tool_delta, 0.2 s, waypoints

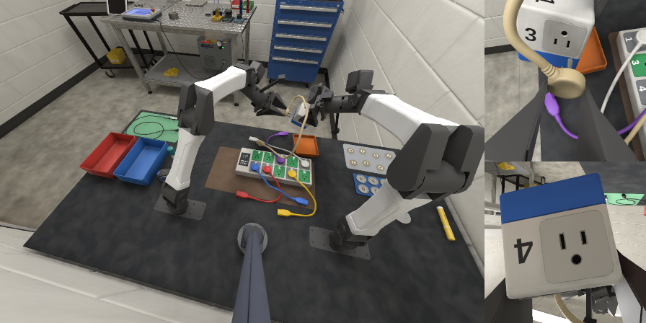R 257 446 538, -75 42 50, -42 27 -87, 71. L 173 446 553, 76 63 -17, -41 26 -87, 33. Camera 633, 0 83 56, 100 0 0

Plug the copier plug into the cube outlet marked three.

R500500500500500500492 L500500500500500500490
